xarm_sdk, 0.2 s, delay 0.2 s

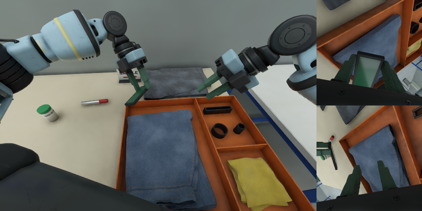R 528 -42 192, -7 59 -80, 8 -80 -60, 34. L 538 182 154, -27 -48 -83, -18 -83 54, 51. Base. Head 16 48. Camera 201 22 456, 64 18 -74, 28 -96 0
right.set_servo_cartesian([527.8, -42.1, 191.9, -143.2, 0.8, 6.0])
right.set_gripper_position(261)
left.set_servo_cartesian([538.3, 182.0, 154.3, 147.2, 8.1, -17.1])
left.set_gripper_position(396)
base.move(0.0, 0.0, 0.0)
head.move(16.1, 48.1)

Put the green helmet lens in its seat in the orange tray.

right.set_servo_cartesian([520.6, -21.5, 197.6, -137.6, 0.4, 5.6])
left.set_servo_cartesian([544.4, 99.4, 153.6, 138.7, 6.9, -6.2])
left.set_gripper_position(336)
head.move(15.9, 48.1)
